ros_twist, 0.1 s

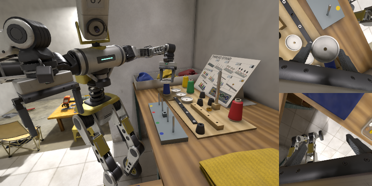R 310 -347 1038, 0 0 -100, 0 -100 0, 110. L 275 343 955, 0 -25 -97, -100 1 0, 74. Base. Camera 681 -445 1208, -60 72 -35, 79 61 -9

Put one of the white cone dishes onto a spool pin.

right_twist: {linear: {x: 0.000, y: 0.000, z: 0.000}, angular: {x: 0.00, y: 0.00, z: 0.00}}
right_gripper: {position: 0.110}
left_twist: {linear: {x: 0.053, y: -0.196, z: -0.051}, angular: {x: 0.03, y: 0.01, z: -0.67}}
left_gripper: {position: 0.064}
cmd_vel: {linear: {x: 0.000, y: 0.000}, angular: {z: 0.00}}
